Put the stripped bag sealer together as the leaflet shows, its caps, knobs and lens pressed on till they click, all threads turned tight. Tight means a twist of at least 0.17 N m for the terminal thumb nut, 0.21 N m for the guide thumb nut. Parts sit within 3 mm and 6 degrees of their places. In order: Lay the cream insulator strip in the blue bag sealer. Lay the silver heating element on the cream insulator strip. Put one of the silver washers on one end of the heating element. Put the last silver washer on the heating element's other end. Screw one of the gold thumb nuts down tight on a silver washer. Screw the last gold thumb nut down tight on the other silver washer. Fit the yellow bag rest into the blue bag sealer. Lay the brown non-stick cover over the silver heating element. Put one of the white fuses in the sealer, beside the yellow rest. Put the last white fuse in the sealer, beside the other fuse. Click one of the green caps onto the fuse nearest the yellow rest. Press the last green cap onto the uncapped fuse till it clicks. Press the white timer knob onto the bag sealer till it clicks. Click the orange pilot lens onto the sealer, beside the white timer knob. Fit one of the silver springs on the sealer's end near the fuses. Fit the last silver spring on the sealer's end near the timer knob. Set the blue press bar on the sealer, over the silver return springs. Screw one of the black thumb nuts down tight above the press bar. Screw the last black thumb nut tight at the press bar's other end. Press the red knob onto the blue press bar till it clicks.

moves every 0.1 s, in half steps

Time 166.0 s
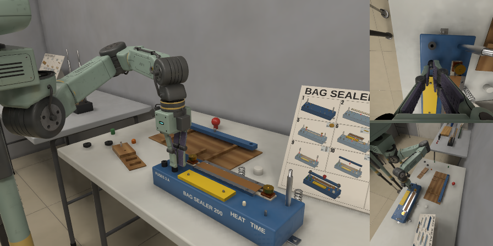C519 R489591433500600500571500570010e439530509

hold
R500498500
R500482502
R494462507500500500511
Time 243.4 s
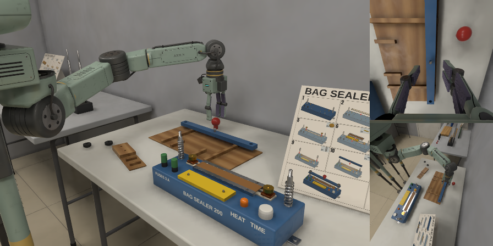C519 R525588524500600500576500565052e436536512

hold
hold
hold
hold
R500520498
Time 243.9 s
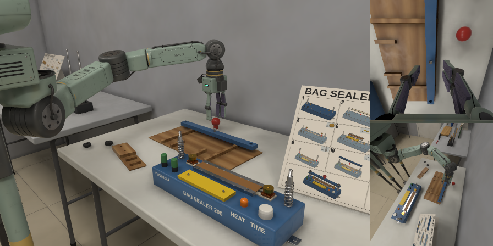C519 R525588524500600500576500565052e436536512

R498544498
R498568498e496530507
R498576498e496532507
R500562498e497528505
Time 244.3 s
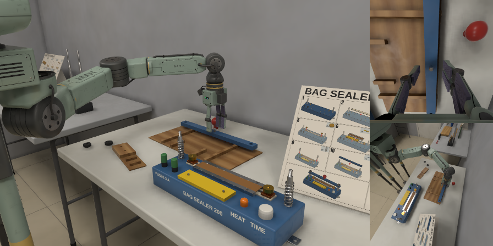C519 R525602523500600500576500565052e435542514

R500542500e499520504
R500520500
hold
hold
R500498500500500500471
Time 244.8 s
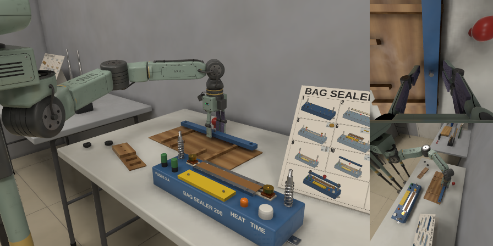C519 R525606523500600500576500565052e435544514

hold
hold
hold
hold
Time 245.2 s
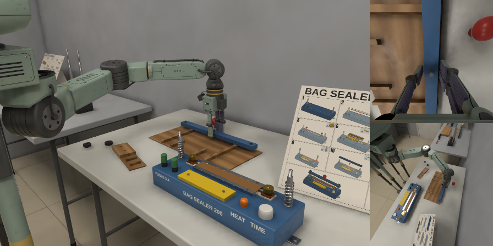C519 R525606523500600500576500565033e435544514

hold
hold
hold
R500500500500500500492
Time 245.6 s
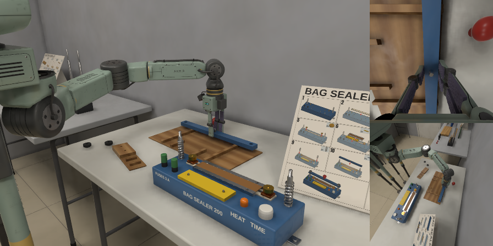C519 R525606523500600500576500565030e435544514

hold
hold
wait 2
R500480498
R500456492
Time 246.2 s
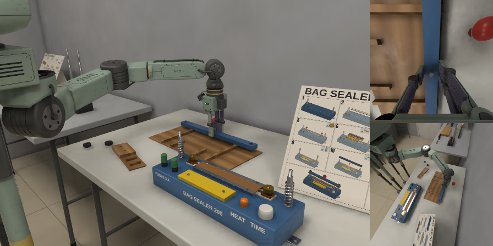C519 R525605523500600500576500565029e435544514

R501428469
R499416440e495454493
R498428416e498452491
R498446397500498500500e500464492
